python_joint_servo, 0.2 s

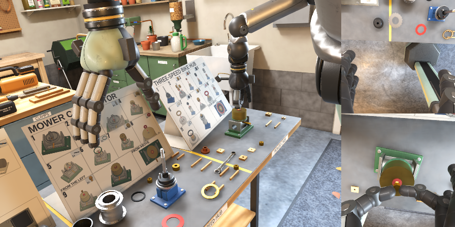R joints 109 40 -122 98 -69 12 -142, 544 -261 109, -2 -1 -100, 30 -95 0, 4, tips 0 -13 129, 23 82 143, 0 9 131, -23 82 143. L joints 2 137 11 121 -71 45 -138, 386 398 360, -1 0 -100, 0 -100 0, 126, tips 0 76 145, 23 -74 147, 0 -74 147, -23 -74 147. Torso joints 801. Base. Camera 23 641 535, 66 -65 -39, -73 -68 -11
right.servo_j([1.905, 0.699, -2.131, 1.712, -1.212, 0.213, -2.472])
right.gripper.move(0.004)
right.move_thumb(0.000, -0.013, 0.129)
right.move_index(0.023, 0.082, 0.143)
right.move_middle(0.000, 0.009, 0.131)
right.move_ring(-0.023, 0.082, 0.143)
left.servo_j([0.033, 2.385, 0.187, 2.109, -1.241, 0.783, -2.405])
left.gripper.move(0.126)
left.move_thumb(0.000, 0.076, 0.145)
left.move_index(0.023, -0.074, 0.147)
left.move_middle(0.000, -0.074, 0.147)
left.move_ring(-0.023, -0.074, 0.147)
torso.move(0.801)
base.move(0.000, 0.000, 0.000)

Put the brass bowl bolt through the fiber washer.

right.servo_j([1.902, 0.698, -2.132, 1.710, -1.209, 0.210, -2.473])
right.gripper.move(0.000)
right.move_thumb(0.000, -0.010, 0.128)
right.move_middle(0.000, 0.004, 0.128)
